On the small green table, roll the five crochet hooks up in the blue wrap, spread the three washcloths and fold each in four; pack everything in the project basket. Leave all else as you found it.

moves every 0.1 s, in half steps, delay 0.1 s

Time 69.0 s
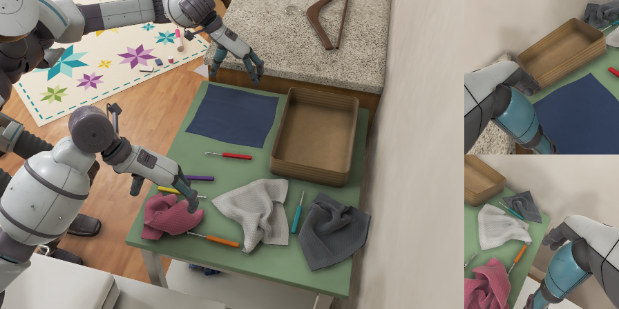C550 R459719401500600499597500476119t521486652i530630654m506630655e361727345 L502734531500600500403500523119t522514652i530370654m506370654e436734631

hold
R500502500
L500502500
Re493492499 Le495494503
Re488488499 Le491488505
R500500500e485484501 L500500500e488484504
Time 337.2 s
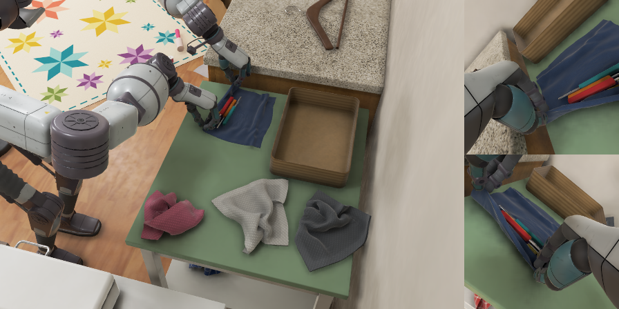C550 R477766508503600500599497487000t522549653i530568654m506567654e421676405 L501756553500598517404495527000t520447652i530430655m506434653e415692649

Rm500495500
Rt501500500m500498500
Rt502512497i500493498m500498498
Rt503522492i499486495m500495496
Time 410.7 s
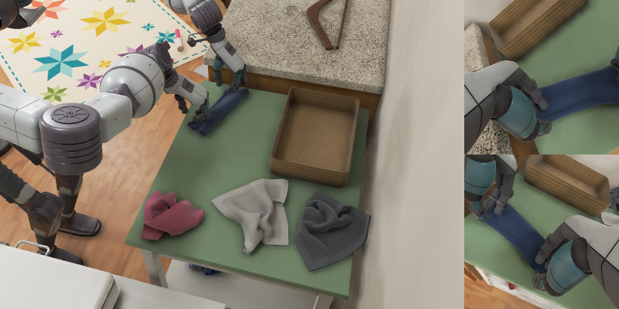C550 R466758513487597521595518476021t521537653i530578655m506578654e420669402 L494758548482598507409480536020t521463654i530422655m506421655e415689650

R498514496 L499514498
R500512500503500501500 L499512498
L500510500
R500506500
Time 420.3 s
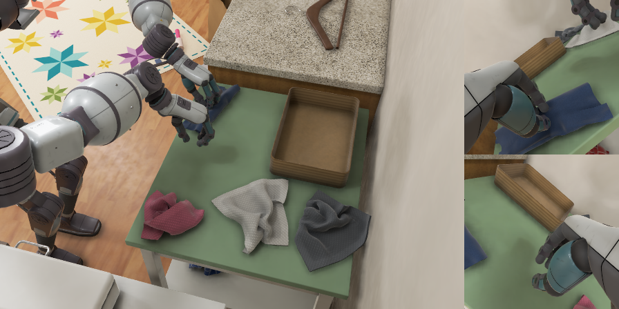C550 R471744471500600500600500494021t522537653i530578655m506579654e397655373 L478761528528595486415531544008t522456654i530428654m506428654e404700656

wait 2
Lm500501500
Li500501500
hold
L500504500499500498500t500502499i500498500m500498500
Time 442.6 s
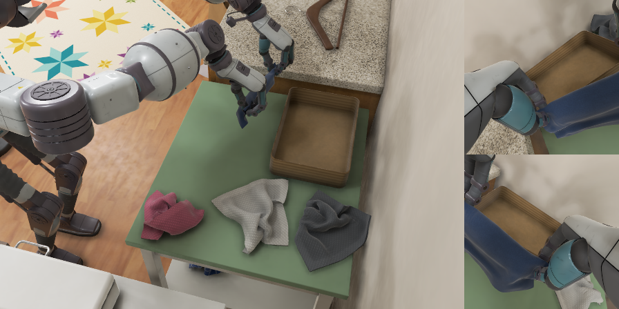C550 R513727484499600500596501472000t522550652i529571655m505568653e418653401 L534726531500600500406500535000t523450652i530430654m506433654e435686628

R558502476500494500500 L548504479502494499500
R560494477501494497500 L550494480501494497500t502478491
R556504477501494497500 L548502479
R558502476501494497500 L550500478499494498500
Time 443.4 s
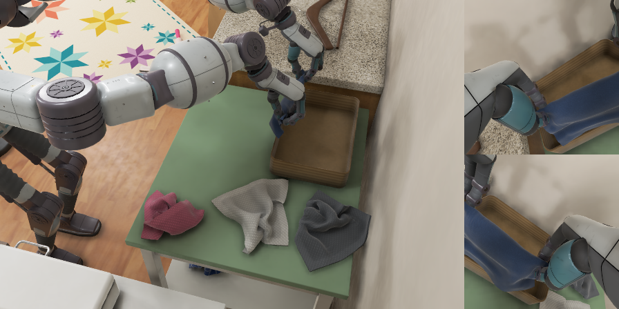C550 R537726474499600500598501480000t522550652i529571655m505567653e421657408 L555726522499600500404499527000t523450652i530430654m506433653e446686608

R558502478501494497500 L550502478502494499500e522488448
R558506478 L550502478e520494444
R557510479499496498500 L551508482501496497500e518496445
R555518484 L551518484e516500444
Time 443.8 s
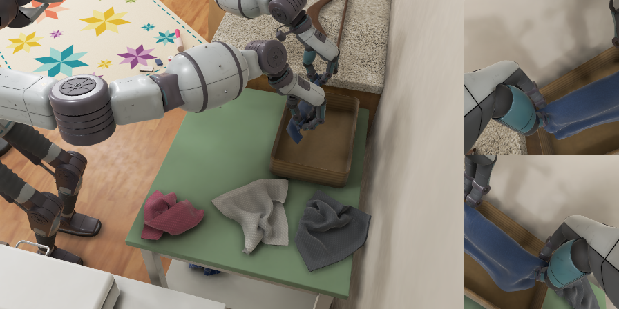C550 R550727469499600500599501483000t522550652i529571655m505567653e425661414 L566727517499600500403499524000t522450652i530430654m506433653e451685597

R554526487 L549526485499498498500e515502442
R552526488501498497500 L551528484499498498500
R550532487 L549532485
R550532487 L547534486501498497500
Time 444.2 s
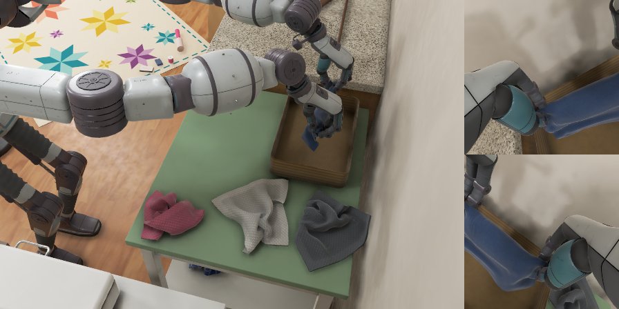C550 R561732466499600501599501485000t522550652i529571655m505567653e429667425 L576732514499600499402499522000t522450652i530430654m506433653e454684583

R539540493 L537540489
R529548496 L526548493
R517550498 L514548497
R507542501 L508542498
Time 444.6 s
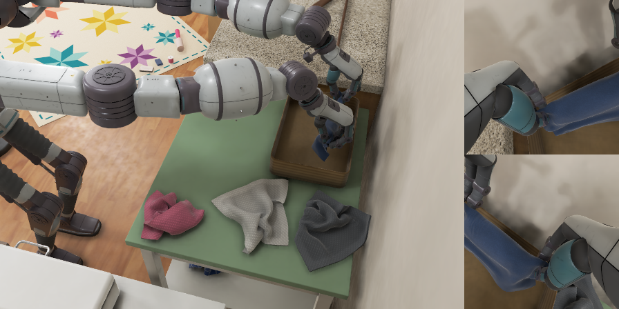C550 R569741464499600501599501485000t522550652i529571655m505567653e432674440 L583741512499600499402499522000t522450652i530430654m506433653e456686570

R503532501 L504530498
R502520499 L500522500
R500510500 L500512500
hold
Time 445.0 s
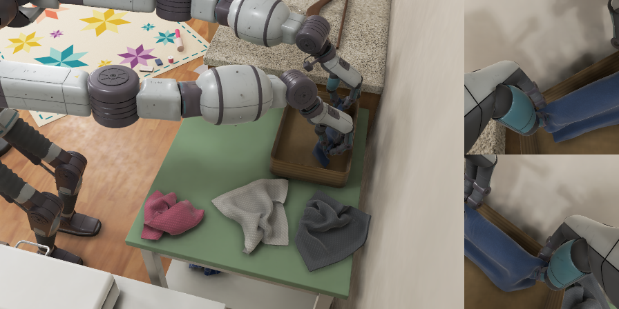C550 R570747464500600500599500485000t522550652i529571655m505567653e432679445 L584747512500600500402500521000t522450652i530430654m506433653e456689567

hold
hold
hold
R500502500
L498502501
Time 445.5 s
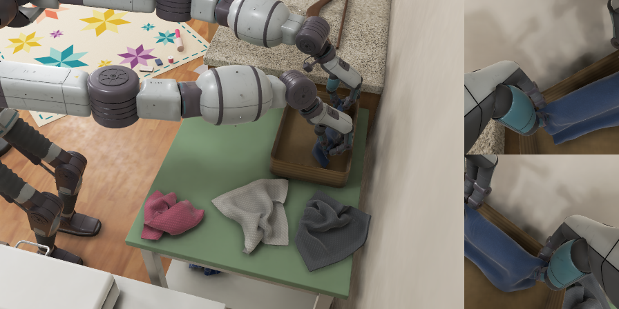C550 R569748464500600500599500485000t522550652i529571655m505567653e432679444 L584747512500600500402500521000t522450652i530430654m506433653e455690567

R498504501 L496504502
R496506502 L495506503
R494508501 L495508503
R492510502 L493510504
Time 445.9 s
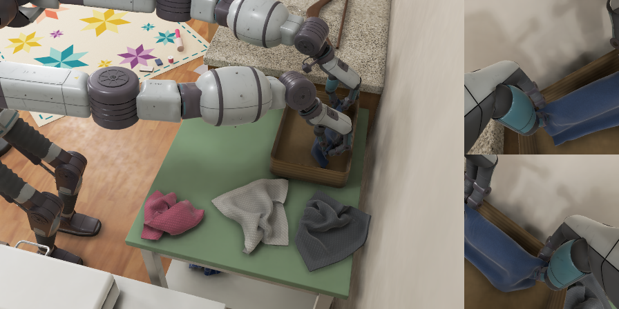C550 R569749464500600500599500485000t522550652i529571655m505567653e432679444 L584748512500600500402500521000t522450652i530430654m506433653e455690568

R488512504500498500500 L490510503
R487510505 L488510504
R488508502 L486510503
R487506505 L485508506
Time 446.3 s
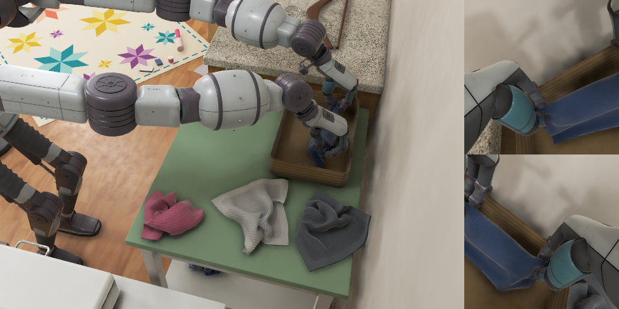C550 R567751465500600500599500486000t522550652i529571655m505567653e431680439 L582750513500600500402500521000t522450652i530430654m506433653e455692572

R485508506 L485506506e498502526
R486508503 L486506503e499500523
R486508503 L486506503
R484506504 L486508503
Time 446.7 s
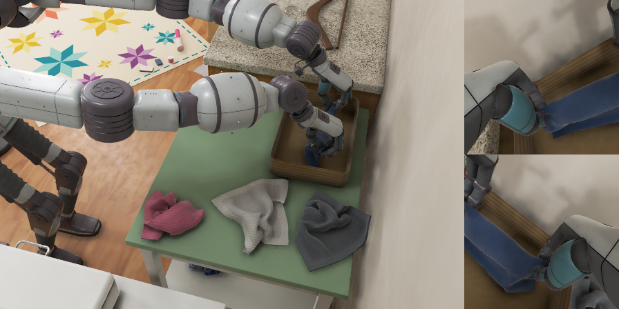C550 R564753466500600500599500486000t522550652i529571655m505567653e430679433 L578752514500600500402500521000t522450652i530430654m506433653e454693577

R486506503 L487506505
R488506502 L487506505
R490504503 L488504502
R492502502 L492504502
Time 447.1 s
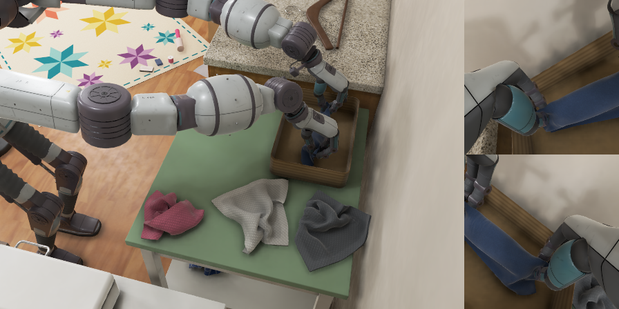C550 R561754466500600500599500486000t522550652i529571655m505567653e429679429 L576753515500600500402500521000t522450652i530430654m506433653e453695581

R494502501 L496502500
R497502499 L498502501
hold
hold
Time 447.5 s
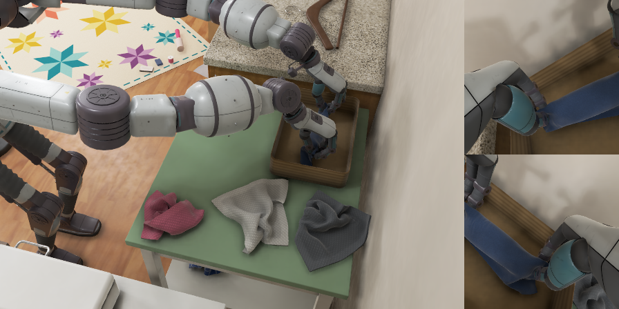C550 R560755466500600500599500486000t522550652i529571655m505567653e429679427 L575754514500600500402500521000t522450652i530430654m506433653e452695583

hold
R496500502 L498500501
R494500501 L495500503
R494500501 L493500504
R492498502 L490500503
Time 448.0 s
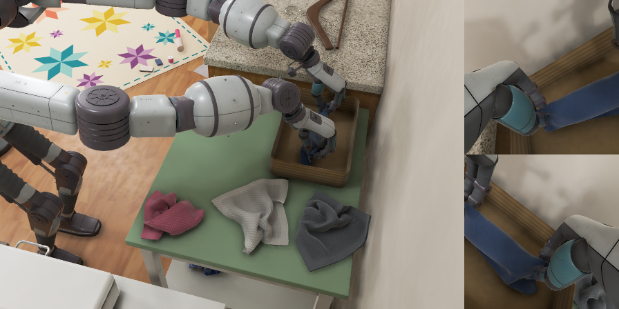C550 R559755467500600500599500486000t522550652i529571655m505567653e429679427 L574754515500600500402500521000t522450652i530430654m506433653e452695584

R488498504 L488500504
R487500505 L487500505
R485500506 L486498503
R485500506 L485500506
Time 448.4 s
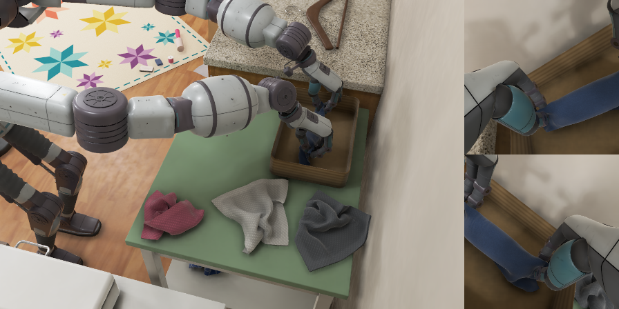C550 R557755468500600500599500486000t522550652i529571655m505567653e428678424 L571754516500600500402500521000t522450652i530430654m506433653e451696587

R485500506 L485500506
R487502505 L487500505
R488500504 L488500504
R490500503 L490500503
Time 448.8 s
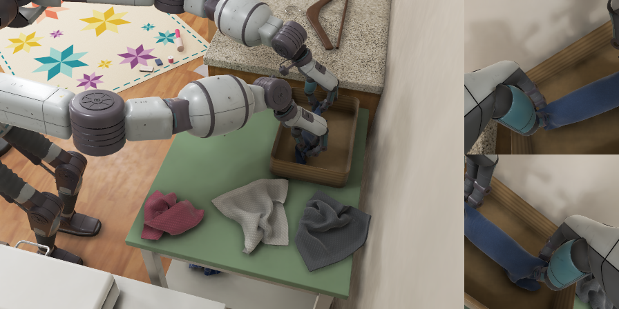C550 R554755469500600500599500486000t522550652i529571655m505567653e427677421 L569754517500600500402500521000t522450652i530430654m506433653e450697591

R492500502 L492500502
R495500503 L495500503
R496500502
hold
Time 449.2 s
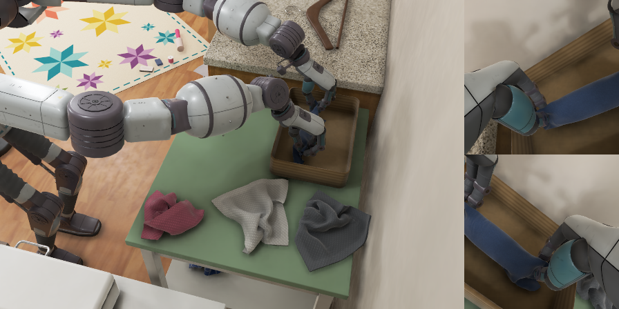C550 R552755469500600500599500486000t522550652i529571655m505567653e427676420 L567754517500600500402500521000t522450652i530430654m506433653e450697593

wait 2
R498500501 L497500499
R495502503 L494500501
R492502502 L492500502
R489500501 L490500503
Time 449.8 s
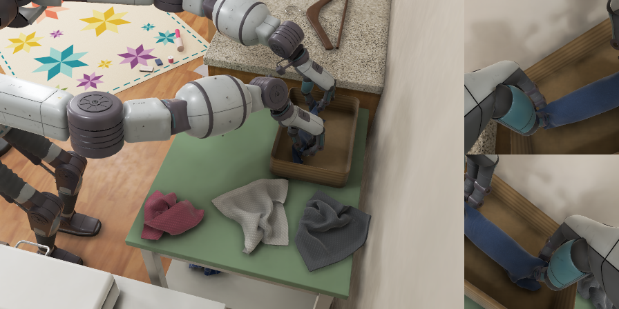C550 R552755470500600500599500486000t522550652i529571655m505567653e427676419 L566754517500600500402500522000t522450652i530430654m506433653e449697593

R488500502 L487502505
R486502503 L485504506e497498515
R484504504 L484504504e495496516
R484504504 L486504503
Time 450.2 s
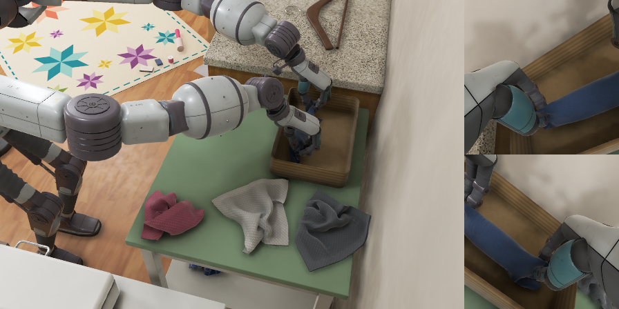C550 R549755470500600500599500486000t522550652i529571655m505567653e426676417 L564755518500600500402500521000t522450652i530430654m506433653e448698596

R486508503 L486510503
R490512503 L490512503
R494514501 L494512501
R496512502 L496510502
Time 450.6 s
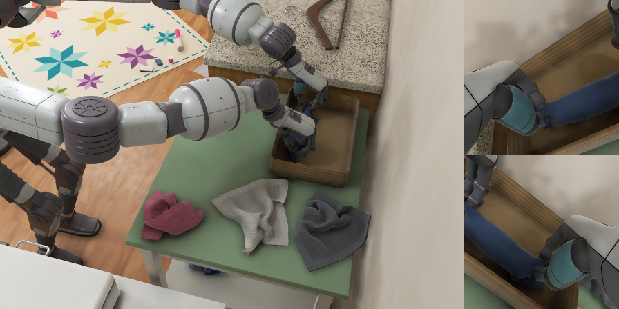C550 R546757471500600500599500486000t522550652i529571655m505567653e425676415 L561757519500600500402500521000t522450652i530430654m506433653e447698599

R497508499 L498508501
R497504499 L498506501
hold
R500502500
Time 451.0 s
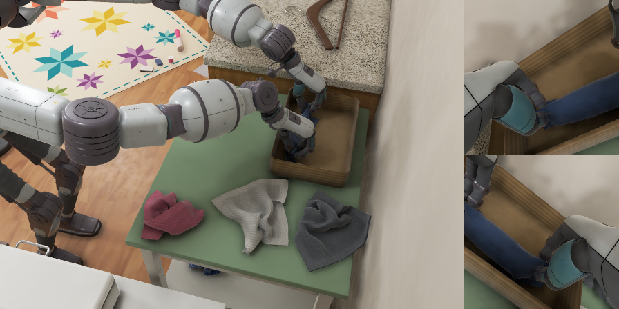C550 R546759471500600500599500486000t522550652i529571655m505567653e425677415 L561758519500600500402500521000t522450652i530430654m506433653e447699599

hold
hold
hold
hold
R500500500501500502500 L502500499501500502500
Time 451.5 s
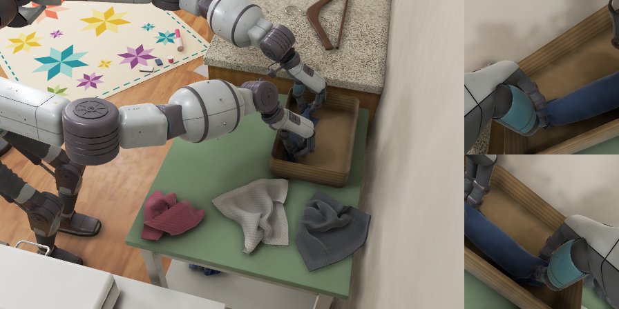C550 R546759471500600500599500486000t522550652i529571655m505567653e425677415 L561758519500600500402500521000t522450652i530430654m506433653e447699600

R502500499500500504500 L504502498501500506500
R506502499502500508500 L505502497502500508500
R510504497503500510500 L508504498503500510500
R511504499504500512500 L511504499504500512500
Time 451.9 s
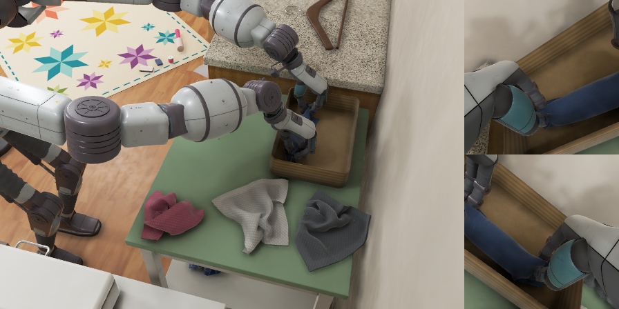C550 R546760471496600501599504486000t522550652i529571655m505567653e425677416 L561759519496600501402496521000t522450652i530430654m506433653e448699597

R511504499504500512500 L512504496504500512500
R512504496502500512500 L512504496505500513500
R512504498503500514500 L512506496505500513500
R514506497503500514500m501495498 L512504496505500513500
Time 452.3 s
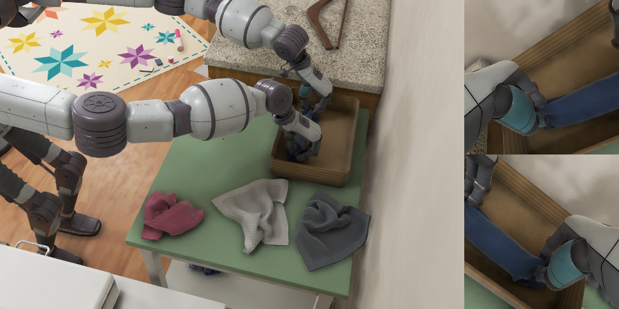C550 R548760470487599504598514486000t522550652i529571655m505567653e427680423 L563760518486599503403485521000t522450652i530430654m506433653e451697589

R512508498505500513500 L512504498505500513500
R510504497504500512500 L512504496505500513500
R507502496503500510500 L507504496504500512500
R506502499501500506500 L505502497504500507500
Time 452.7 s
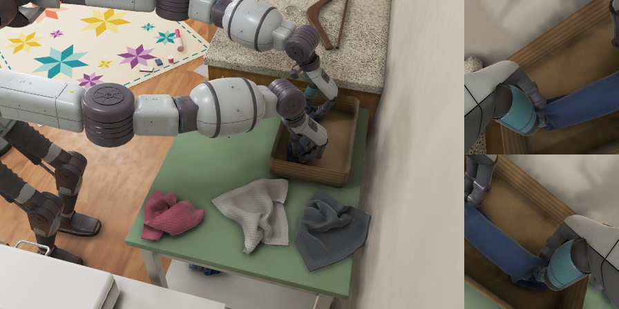C550 R550762470477597507596524487000t522550652i529571655m506567653e430683433 L565761518476597506405475521000t522450652i530430654m506433653e453695577

R504502500500500504500
L502500499
hold
hold
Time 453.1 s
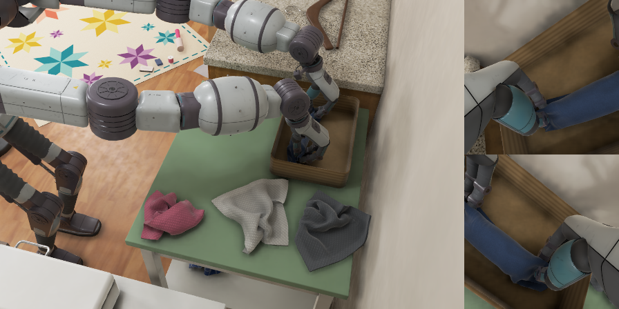C550 R551762470474596508595527487000t522550652i529571655m506567653e431684439 L565761518474596507406473520000t522450652i530430654m506433653e454694572

L500500500501500502500
hold
hold
hold
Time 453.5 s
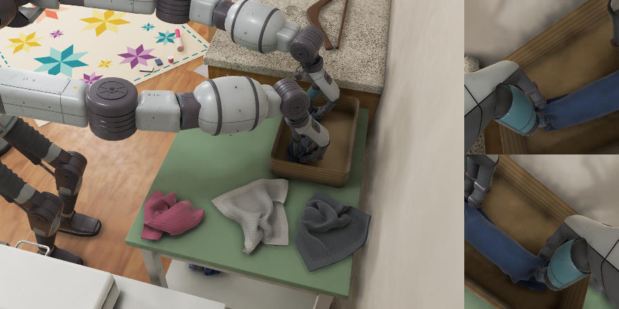C550 R551762470474596507595527487000t522550652i529571655m506567653e431684439 L565761517473596508406472520000t522450652i530430654m506433653e454694571

R500500500
R498500501
R496500500 L496500502
R493500499 L492500502
R489500501501500502500 L490500503
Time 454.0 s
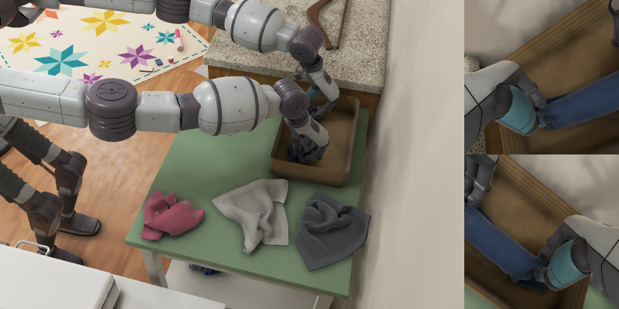C550 R550762470474596507595527487000t522550652i529571655m506567653e431684438 L565762518473596508406472520000t522450652i530430654m506433653e454694572

R488500502 L488500499
R488500502 L488500502
R489500501 L488500502
R490500503 L488500504
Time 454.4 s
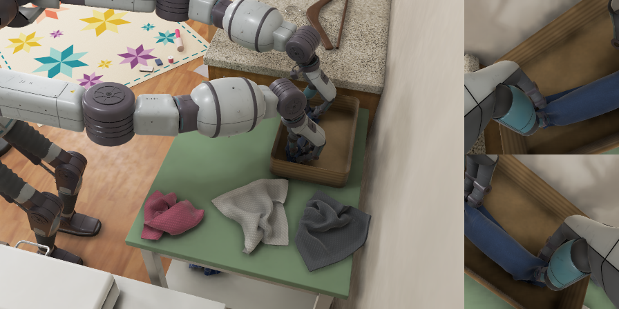C550 R548762470474596508595527487000t522550652i529571655m506567653e430683434 L563761518473596508406472520000t522450652i530430654m506433653e454695576

R489498501 L488500502
R488500502 L488500502e499496519
R488500502 L489500501
R488500502 L489500501
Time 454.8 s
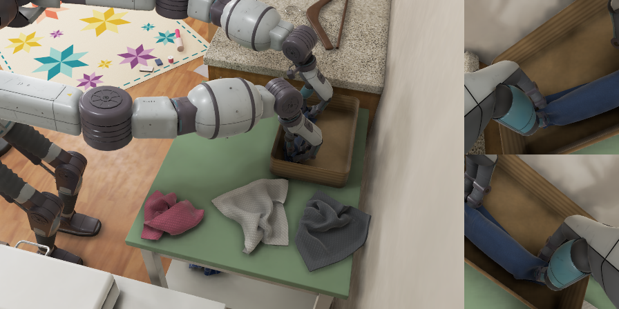C550 R546762471474596508595527487000t522550652i529571655m506567653e429682430 L560761519473596508406472520000t522450652i530430654m506433653e453695580

R489498501 L488500502
R489500501 L488500502
R490498503 L492500502
R494498501 L494500501
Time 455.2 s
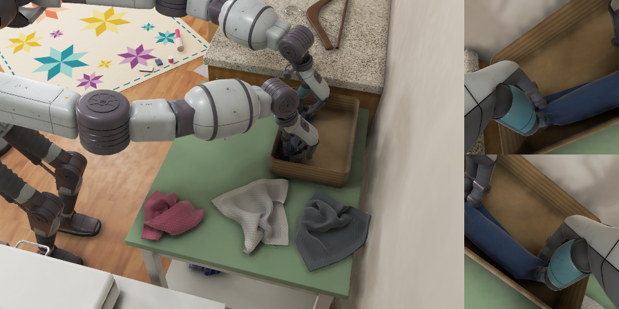C550 R543762471474596508595527487000t522550652i529571655m506567653e428682426 L558761519473596508406472520000t522450652i530430654m506433653e452695583

hold
hold
hold
R504500500500500504500 L506500499500500504500
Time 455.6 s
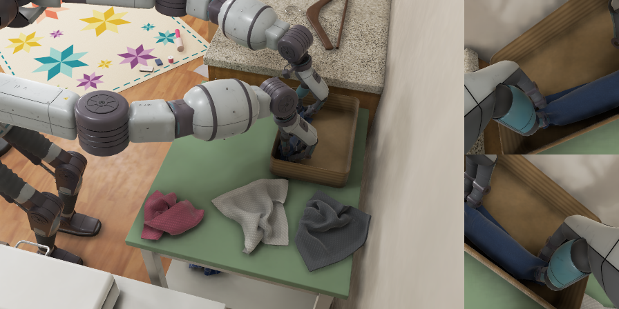C550 R543762471474596508595527487000t522550652i529571655m506567653e428682425 L557761519473596508406472520000t522450652i530430654m506433653e452695584

R508502498502500508500 L510502497502500508500
R512504498502500508500 L512504496502500508500
R512506498502500508500 L512506498502500508500
R511504499501500506500 L511502499502500508500
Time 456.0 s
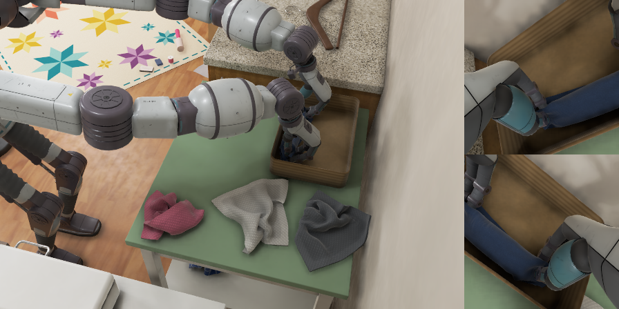C550 R544762471469595509594532487000t522550652i529571654m506567653e429683431 L559762519468594508408467520000t522450652i530430654m506433653e453695579

R509504500500500504500 L507500496i499516494
R506502499499500503500t502516494i500487495m500497498 L506500499t501484494i499512496m500503498
R504500498t500504498i500495498m500501500 L506500499t500496499i499505499m500499500
R506498499500500500500t500492501i501504500m500507502 L506500499t499507501i500496500m500493501
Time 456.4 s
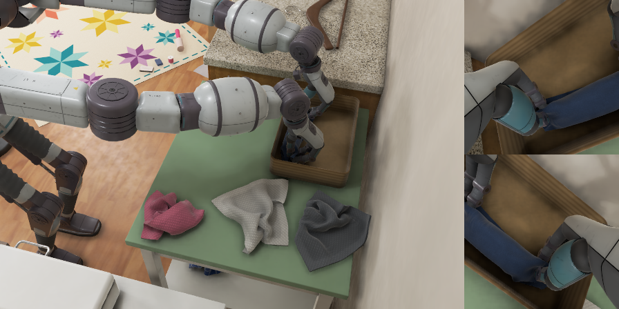C550 R546763470465593510593536487000t522550652i529571655m506567653e431684439 L560762518465593509409464520000t522450652i530431654m505433653e454694572

R508498498t499494501i500501500m500504502 L506500499t499505501i500499500m500496501
R506500499t500491501i500505500m500507501 L506500499t499508501i500495500m500494501
R504500500t500496500i500502500m500502500 L506500499t500503500i500498500m500499500
R504498500t500495500i500505500m500505500 Lt500504500i500495500m500496500
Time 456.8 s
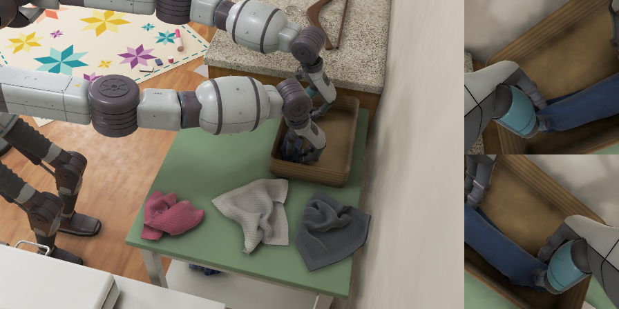C550 R547763470465593510593536487012t521542653i530574654m506574654e431685442 L562762518465593509409464520010t521457654i530428654m506427655e455693570

R502494499t500499500i500501500m500501500 L503496496t501500500i500499500m500499500
R504490498t500496500i500504500m500504500 L504492498t500504500i500496500m500496500
R505488497t500498500i500502500m500502500 L504486500t500501500i500499500m500499500
R504482500499500498500t500495500i500505500m500505500 L504482500t500505500i500496500m500496500
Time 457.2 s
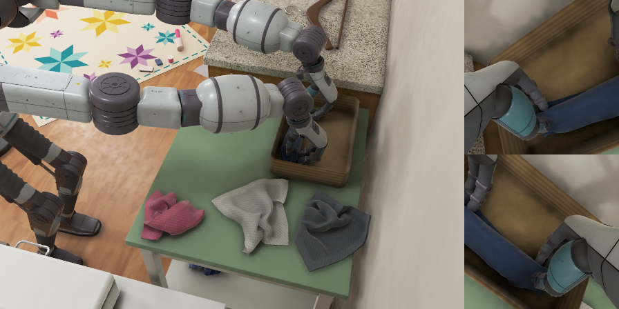C550 R548762470466593510593535487019t521538653i530578654m506578654e431684444 L562761518466593509409464520016t521460653i530424654m505424654e455692568

R504478500498500496500i500504500m500504500 L505476502500500496500t500506500i500494500m500494500
R504470498498500492500 L504470498498500492500
R502464499498500488500 L503462501498500488500
R499454498496500484500 L500456500496500484500
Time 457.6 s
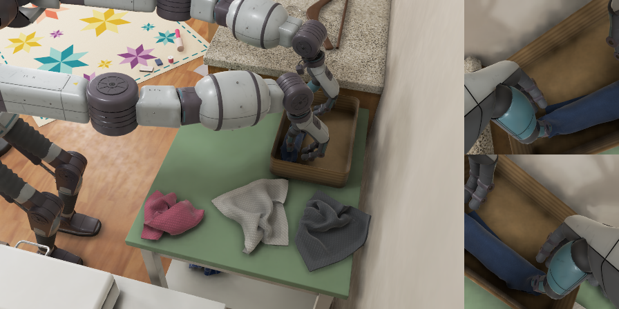C550 R549756470470595508594531487027t521534653i530582654m506582655e431681441 L564756518469595508407468520027t521466653i530418654m505418654e455691571

R496450500498500483500 L498450501495500482500e494486565
R494450501497500481500e489456436 L494450501495500482500
R494452501497500481500 L494450501493500483500
R494460501496500484500 L492460502494500485500
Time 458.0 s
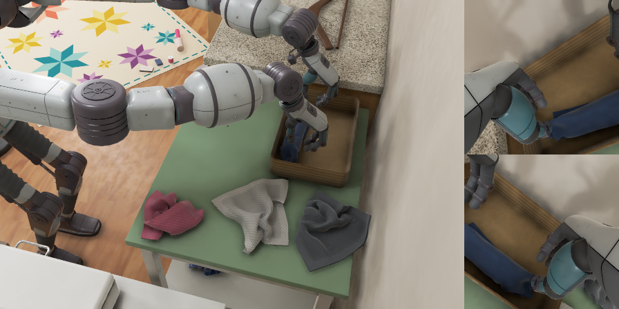C550 R549746470483598505597518486028t521534653i530582654m506582655e429673426 L564745517482598506404482521028t521466653i530418654m505417654e454688583

R496472500498500488500 L495472503496500488500
R498484501 L498486501499500494500
L500496500499500498500
hold
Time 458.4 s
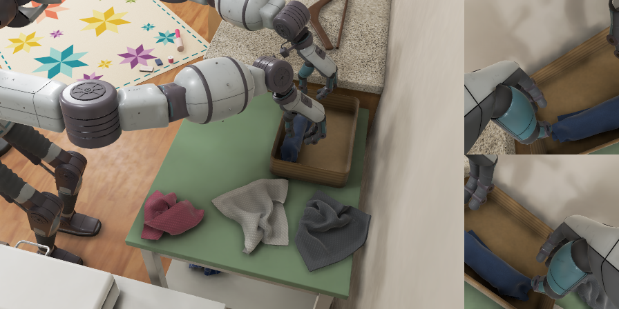C550 R548741470490599504598510486028t521534653i530582654m506582655e426668418 L563740518490599504403489521028t521466653i530418654m505417654e452688591

hold
R499500494t500502500i500499500m500498500 L498500492t500497500i500501500m500502500
R496498484499498498500t500504500i500496500m500496500 L493500483t500496500i500504500m500504500
R493498465499496498500t501506499i500497499m500498499 L488498465500502500500t501493499i500503500m500502500
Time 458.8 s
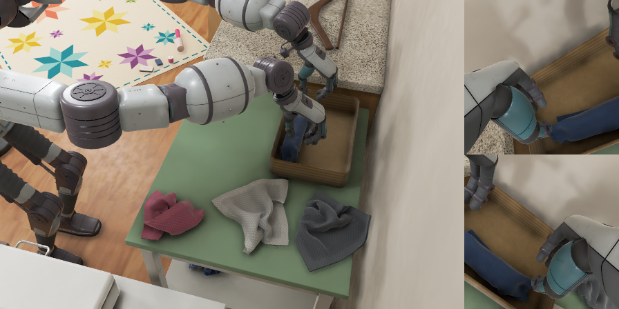C550 R548741469490599504598510486026t521535653i530582654m506581655e426668418 L563740517490599503403489521026t521465653i530418654m505418654e452688591

R490498451500496500500t500501500i500500501m500499500 L483498450501504497500t500499500i500500501
R487500441500496500500i500501500 L478498437501506497500t500500499i500499500m500501500
R486498435499494498500t500507498i500495499m500497499 L475498432502506499500t500493498i500505498m500503499e507498471
R484498432499494498500t500499500i500498500m500499500 L474496426502506499500t500501500i500502500m500502500e507496467
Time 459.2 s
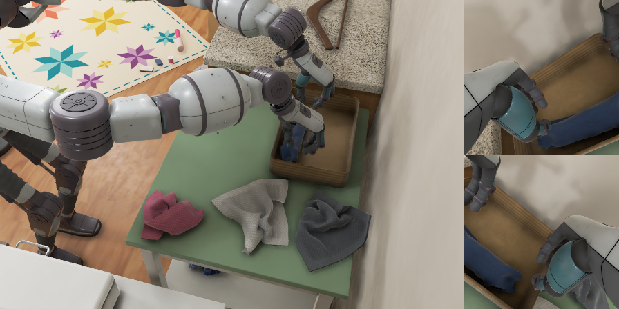C550 R546740460491600503599509489022t521538653i530580655m506579654e423667410 L560740508491600504403490523021t521462653i530419655m505420654e453689588

R484498432500494500500t500503500i500497500m500499500 L474496426501506497500t500502501e507496467
R484498432500494500500t501508498i500495498m500497499 L472498426501506497500i500499501e507498467
R485498433499494498500t500498501i500501500m500500501 L473498428501506497500
R486498431499494498500m500501501 L475500427502506499500
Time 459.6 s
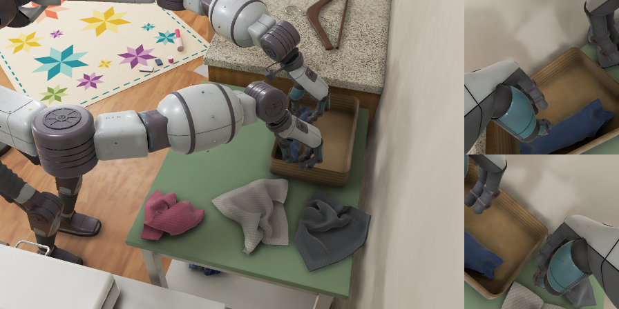C550 R542740444492600501599508494010t522545651i530574653m506576654e418667399 L553739490493600506404492528020t521462653i530422655m505422654e454688581

R486498431500494500500m500502501 L475498427502506499500
R484500432500494500500 L472498426501506497500
R484500432499494498500 L470500427501506497500e505496459
R484502432499494498500 L471502429503504496500e504494457
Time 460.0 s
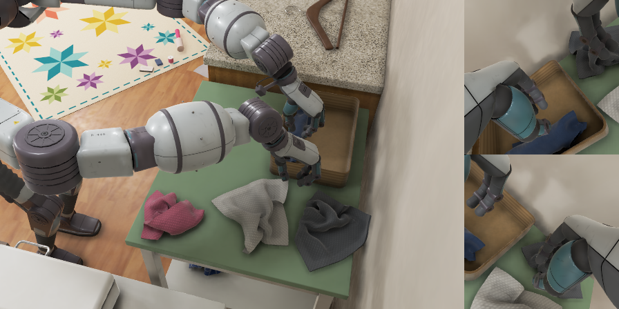C550 R540740431493600501600507498019t521538653i530578654m506578655e412668389 L549739477495600507405493532020t521462653i530422655m505422654e455689572

R484506432 L471504429503502496500e502498456
R484512432501498497500 L469508428503504496500e501502454
R485512433501498497500 L469506428503504496500e500502453
R485516433501496497500 L469508428503502496500e499502451
